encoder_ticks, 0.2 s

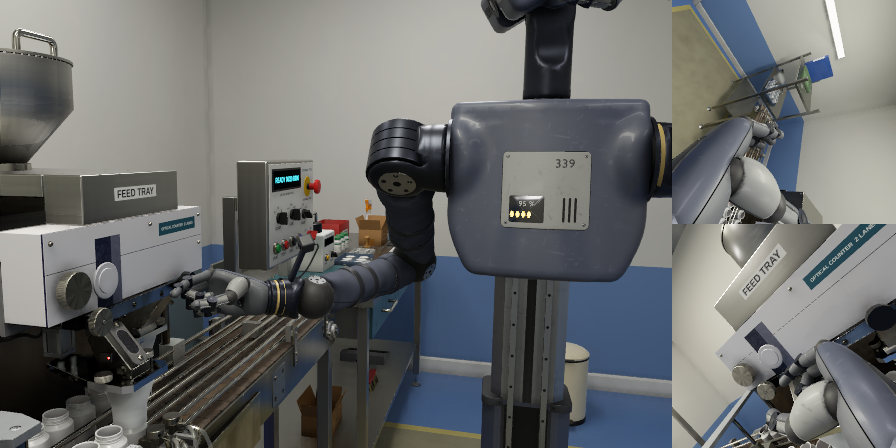R joints -52 0 35 135 102 28 -1, 265 -513 1160, 96 -27 -6, -25 -94 25, 18, tips 15 24 124, 15 69 125, 6 44 75, -10 40 66, -21 39 60. L joints 108 29 -45 134 -117 87 2, 359 -30 1601, 29 -95 13, -88 -21 42, 96, tips 15 12 123, 21 -106 124, 4 -106 125, -13 -107 122, -28 -104 102. Torso joints 871. Camera 1020 -69 1380, -96 -27 -12, -27 96 0
1462,2042,2442,3587,3209,2370,2038,18,15,24,124,15,69,125,6,44,75,-10,40,66,-21,39,60,3276,2374,1538,3572,714,3041,2069,96,15,12,123,21,-106,124,4,-106,125,-13,-107,122,-28,-104,102,871

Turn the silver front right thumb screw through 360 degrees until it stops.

1427,2052,2427,3566,3333,2439,2009,18,15,24,124,15,70,125,6,44,75,-10,40,65,-21,39,60,3277,2372,1537,3571,714,3042,2069,96,15,12,123,21,-106,124,4,-106,125,-13,-107,122,-28,-104,102,871
